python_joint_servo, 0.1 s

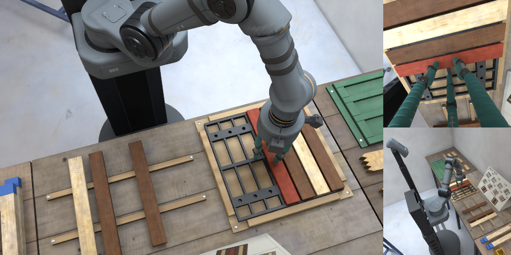R joints -31 -10 37 112 -8 36 92, 456 318 50, 0 2 -100, 87 49 1, 46. Torso joints 739. Camera 771 11 918, -46 13 -88, 29 96 -1
arm.servo_j([-0.542, -0.183, 0.646, 1.949, -0.137, 0.622, 1.599])
arm.gripper.move(0.046)
torso.move(0.739)

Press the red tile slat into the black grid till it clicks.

arm.servo_j([-0.550, -0.181, 0.629, 1.951, -0.169, 0.651, 1.618])
arm.gripper.move(0.060)
torso.move(0.738)
